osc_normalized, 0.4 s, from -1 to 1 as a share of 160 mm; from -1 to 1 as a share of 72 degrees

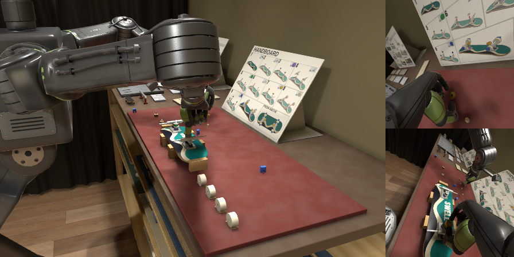R 406 -54 80, -1 0 -100, 37 93 0, 6, tips 17 32 106, 18 62 107, 6 45 63, -10 41 57, -22 41 51. L 584 250 33, 0 -1 -100, -76 -65 0, 16, tips 17 -25 106, 17 -69 108, 6 -43 74, -10 -40 66, -21 -39 60. Base. Camera 136 -851 425, 31 88 -36, 94 -34 -1

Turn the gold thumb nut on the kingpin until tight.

[-0.005, -0.006, -0.002, -0.003, 0.003, -0.404, 1.00, 0.000, 0.000, 0.000, 0.000, 0.000, 0.000, 0.000, 0.000, 0.000, -0.005, 0.009, -0.007, -0.004, 0.011, -0.010, 0.000, 0.000, 0.000, 0.000, 0.000, 0.000, 0.66, 0.000, 0.000, 0.000, 0.000, 0.000, 0.000, 0.000, 0.000, 0.000, 0.000, 0.000, 0.000, 0.000, 0.000, 0.000, 0.000, 0.000, 0.000]
